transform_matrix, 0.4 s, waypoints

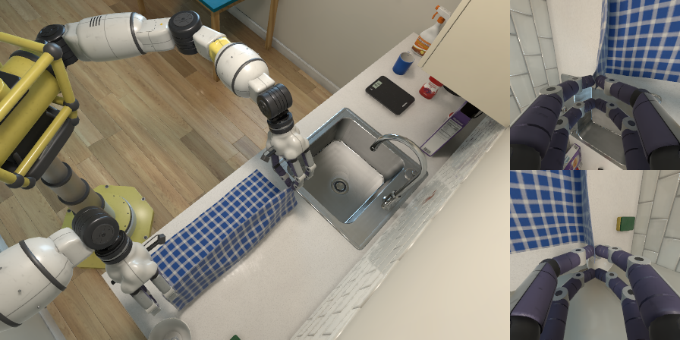R 736 -365 1094, 44 -25 -86, 74 -43 51, 0, tips 30 -12 235, 29 12 236, -29 9 235, -29 -9 235. L 1045 163 1094, 45 -24 -86, -74 43 -51, 0, tips 30 12 235, 29 -11 236, -29 -8 235, -29 10 235. Camera 961 -420 2160, -6 47 -88, 96 28 8
right matrix: 0.500 0.743 0.445 0.736 0.866 -0.432 -0.251 -0.365 0.006 0.510 -0.860 1.094; gripper: 0.000; thumb: 0.030 -0.012 0.235; index: 0.029 0.012 0.236; middle: -0.029 0.009 0.235; ring: -0.029 -0.009 0.235
left matrix: -0.498 -0.742 0.449 1.045 -0.867 0.433 -0.245 0.163 -0.013 -0.511 -0.860 1.094; gripper: 0.000; thumb: 0.030 0.012 0.235; index: 0.029 -0.011 0.236; middle: -0.029 -0.008 0.235; ring: -0.029 0.010 0.235

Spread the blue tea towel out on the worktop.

right matrix: 0.507 0.750 0.424 0.694 0.862 -0.443 -0.246 -0.340 0.003 0.491 -0.871 1.066; thumb: 0.030 0.028 0.212; index: 0.029 -0.045 0.199; middle: -0.029 -0.045 0.199; ring: -0.029 0.044 0.199
left matrix: -0.506 -0.751 0.424 1.003 -0.863 0.439 -0.251 0.188 0.002 -0.493 -0.870 1.067; thumb: 0.029 -0.027 0.212; index: 0.029 0.044 0.199; middle: -0.029 0.046 0.199; ring: -0.029 -0.042 0.200
